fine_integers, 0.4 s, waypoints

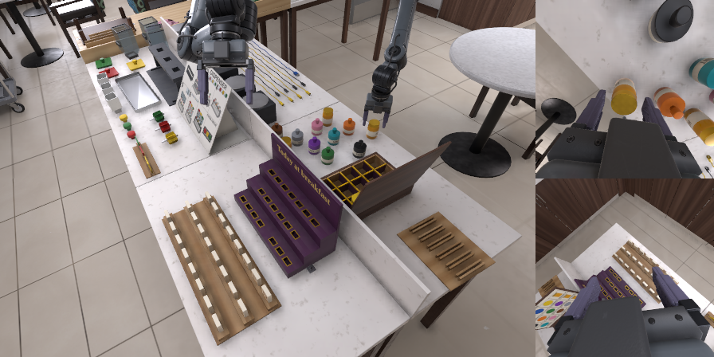R 571 -180 508, 65 0 -76, 0 -100 0, 94. L 93 284 72, 0 0 -100, -19 -98 0, 66. Base. Camera 1192 -8 922, -67 -10 -73, -8 99 -6
57062,-17986,50773,-29487,20,-10828,9400,9349,28374,7180,-31243,3075,-9,6624,0,0,0

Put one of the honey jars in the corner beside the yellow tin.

57060,-17990,50782,-29568,50,-10708,9400,9275,28436,7191,-31241,3078,1,2624,27,-21,-3
